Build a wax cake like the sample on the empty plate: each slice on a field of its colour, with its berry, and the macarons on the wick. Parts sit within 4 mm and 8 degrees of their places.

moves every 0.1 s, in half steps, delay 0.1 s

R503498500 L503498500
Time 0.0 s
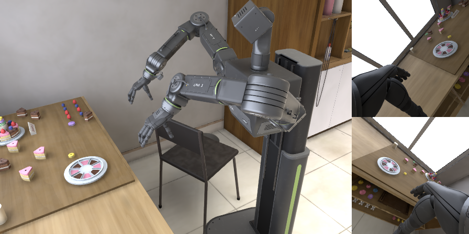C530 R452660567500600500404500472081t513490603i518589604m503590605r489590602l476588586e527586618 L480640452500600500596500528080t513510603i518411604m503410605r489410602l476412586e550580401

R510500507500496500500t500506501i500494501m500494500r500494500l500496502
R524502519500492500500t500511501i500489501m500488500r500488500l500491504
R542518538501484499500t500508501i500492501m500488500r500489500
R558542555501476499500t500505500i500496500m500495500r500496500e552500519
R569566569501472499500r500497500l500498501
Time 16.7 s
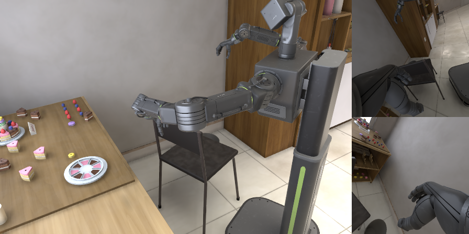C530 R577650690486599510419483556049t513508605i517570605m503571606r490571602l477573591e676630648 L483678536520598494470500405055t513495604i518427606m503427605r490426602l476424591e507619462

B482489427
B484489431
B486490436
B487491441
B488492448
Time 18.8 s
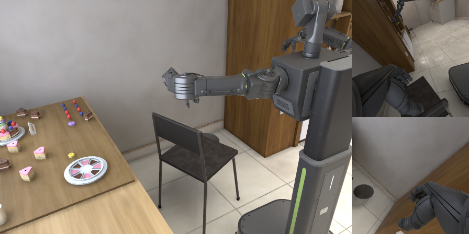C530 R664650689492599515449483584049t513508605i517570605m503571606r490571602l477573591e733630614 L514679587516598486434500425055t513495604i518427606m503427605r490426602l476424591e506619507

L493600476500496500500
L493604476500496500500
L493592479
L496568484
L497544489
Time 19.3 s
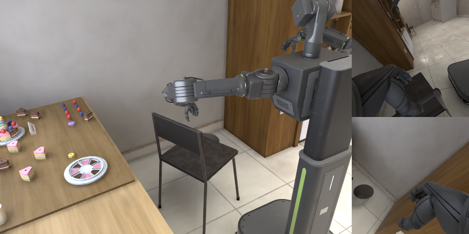C530 R664649689492599515449483584049t513508605i517570605m503571606r490571602l477573591e733630614 L513699582517598487436500424055t513495604i518427606m503427605r490426602l476424591e506625508

L500522494501498501500
hold
hold
hold
L503506506499502501500t500496500i500502500m500503500r500503500l500504500
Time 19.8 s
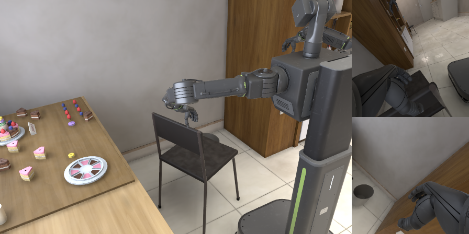C530 R664650689492599515449483584049t513508605i517570605m503571606r490571602l477573591e733630614 L513704582516598487436500423055t513495604i518427606m503427605r490426602l476424591e506626508

L507516513499504501500t500494500i500501500m500501500r500504500
L508534514t501479498i500509500m500505500
L507546513t500499500i500503500m500502500
L503556506
L501558501
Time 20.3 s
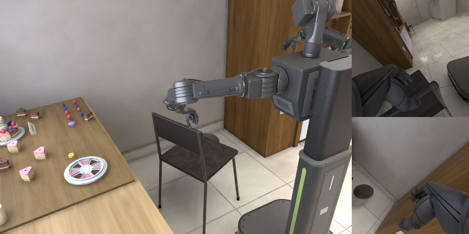C530 R664650689492599515449483584049t513508605i517570605m503571606r490571602l477573591e733630614 L514710584515598486435499424040t513484604i518432606m503431605r490430602l477428591e505629514

L501554499
L501544499
L500530497
L501518499
hold
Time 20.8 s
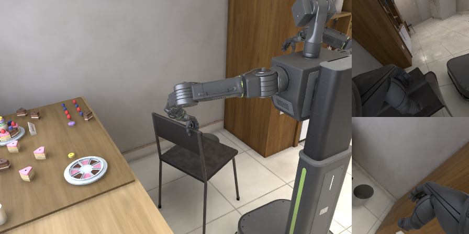C530 R664650689492599515449483584049t513508605i517570605m503571606r490571602l477573591e733630614 L514720584516598486435499424047t513491604i518431606m503430605r490430602l476428591e506633518

hold
hold
Lt500497500i500503500m500503500r500503500l500505500
Lt500495500i500505500m500505500r500505500l500507500
Lm500505500r500505500l500507500
Lt500495500i500505500m500505500r500505500l500507500
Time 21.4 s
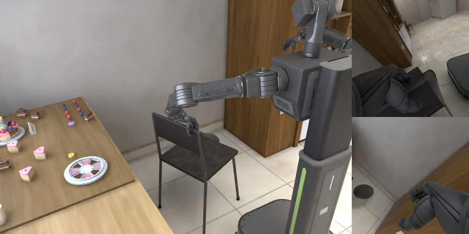C530 R664650689492599515449483584049t513508605i517570605m503571606r490571602l477573591e733630614 L514720584515598486435499424039t513487604i518435606m503435605r490434602l476435591e506633518

Lt500496500i500506500m500505500r500505500l500507500
Lt500496500i500506500m500505500r500505500l500506500
Lt500497500i500506500m500505500r500505500l501506500
Lt500497500i500506500m500505500r500505500l501505500
Lt500496500i500506500m500505500r500505500l500505500
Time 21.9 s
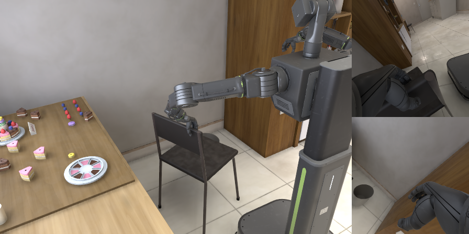C530 R664650689492599515449483584049t513508605i517570605m503571606r490571602l477573591e733630614 L514720584515598486435499424026t513482604i518444606m504442605r490442602l477444591e506633518

Li500506500m500505500r500505500l500504500
Lt500496500i500507500m500505500r500505500l500504500
Lt499496500i500501499m500505500r500505500l500504500
Lt499496500m500501500r500505500l500499500
Lt500493499i500508498m500502499r500502499l501500500
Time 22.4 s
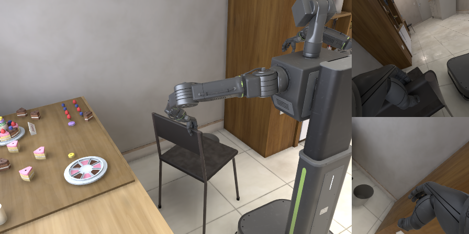C530 R664650689492599515449483584049t513508605i517570605m503571606r490571602l477573591e733630614 L514720585515598486435499424018t513478605i518448606m503447606r490447603l477449592e506633518

Lt503476491i499518494m500507497r500504498l501501500
Lt505462480i498525489m500512494r501507497
Lt506459476i498527487m501513494
Lt506459475i498528486m501514494l500502499
Ll500503499
hold
Ll500502500
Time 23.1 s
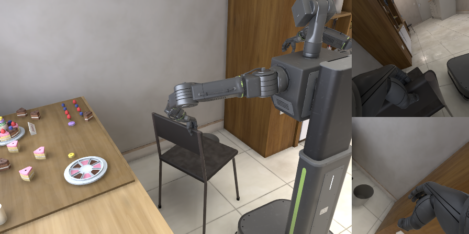C530 R664650689492599515449483584049t513508605i517570605m503571606r490571602l477573591e733630614 L514720585516598486435500424014t513475604i518449606m504448605r490448602l477449592e506633518

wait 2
L499498496
L499494496
L499490499
L499486499l501503499
L500482503
L500478506t506460476
L500476511499498501500
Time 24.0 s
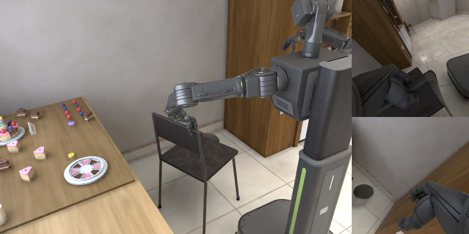C530 R664650689492599515449483584049t513508605i517570605m503571606r490571602l477573591e733630614 L514720585516598486434500424014t513475604i518449606m504448606r490448602l477449592e506633518

L500472517t505461477i498527487m500512494r500506498l500502500
L501470521497500500500t505462479i498525488
L504470521t505463480
L504472518t505464482i498523489m501511495
L504476516499498501500t505465482m501510495
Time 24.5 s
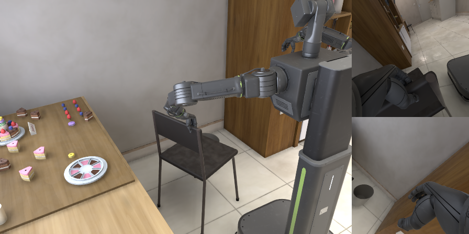C530 R663649689492599515449483584049t513508605i517570605m503571606r490571602l477573591e733630614 L514717588516597484434499425014t512476604i519450606m503449605r489448602l477449592e506632520

L503480511t505466483i498522490r501505498
L501470510t505466484i498521490
L500472506499500501500t505467485m501509496
hold
Li497520491r500504499
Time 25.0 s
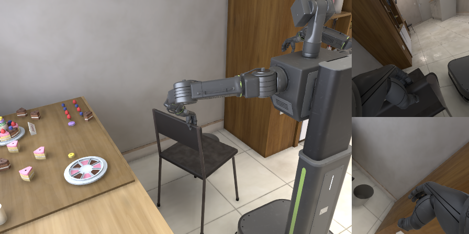C530 R663649689492599515449483584049t513508605i517570605m503571606r490571602l477573591e733630614 L514715590516597484435498424014t512478605i520451606m504450605r490449602l477449592e506632521

L503484500m500508496
Ll500502499
Lt505466484
L506486500
L508488500499498501500
L514488500499496501500
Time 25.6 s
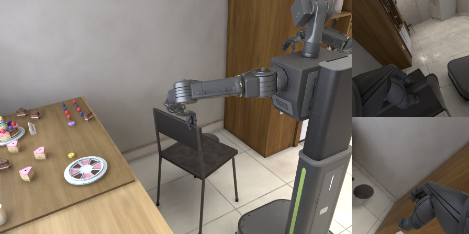C530 R663649689492599515449483584049t513508605i517570605m503571606r490571602l477573591e733630614 L514714590516597484434498424014t511478605i517451606m504450605r490449602l477449591e506631521

L520488500500494503500
L528488501501494501500t506465483r500505498
L537490498500492500500t508464483i499520491
L547492497500492500500t509462482
L555494497499490501500t509461481i499519491l501501500
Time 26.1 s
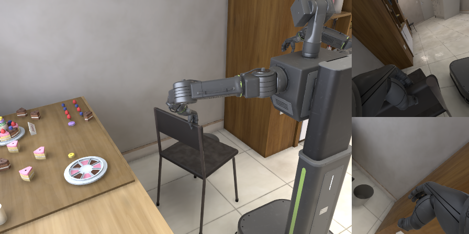C530 R663649689492599515449483584049t513508605i517570605m503571606r490571602l477573591e733630614 L517714590516597485438498422014t509479604i517453606m504451604r489450602l476449591e506631519

L562496498499488501500r501503499
L571500501499488499500i499517491m500505498e500496506
L578504503499486499500t509460481l500501500e500496511
L585508505499484499500t508458480i499518490m500506497r500503499
L589510506499484499500t509455477i500519490m500506497r500503499l500501500e501510513
